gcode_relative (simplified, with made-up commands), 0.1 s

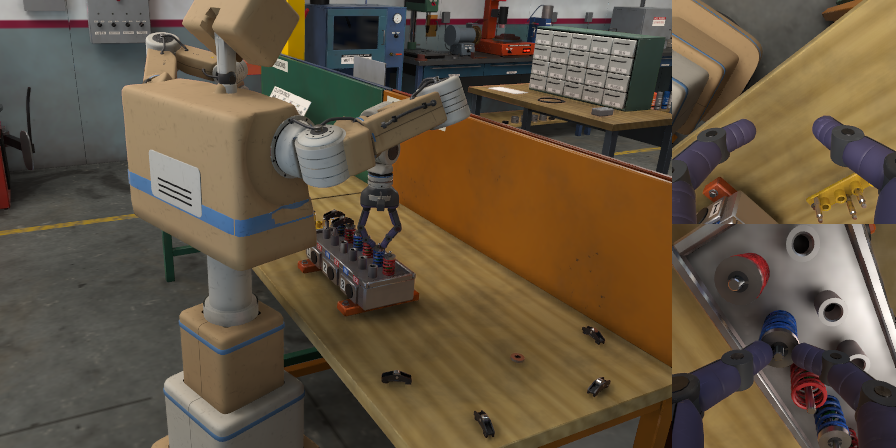R 342 -145 146, 1 -1 -100, -66 75 -1, 12, tips 0 -16 145, 0 13 145. L 285 353 201, 0 0 -100, 81 59 0, 37, tips 0 27 146, 0 -26 146. Base. Camera -730 -1066 750, 66 66 -37, 71 -70 3

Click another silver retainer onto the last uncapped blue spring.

T1 G91 G1 X-0.4 Y-0.2 Z-3.6 A0.0 B0.0 C0.0 S0.0
T2 G91 G1 X-0.5 Y0.1 Z0.1 A0.0 B0.0 C0.0 S36.9
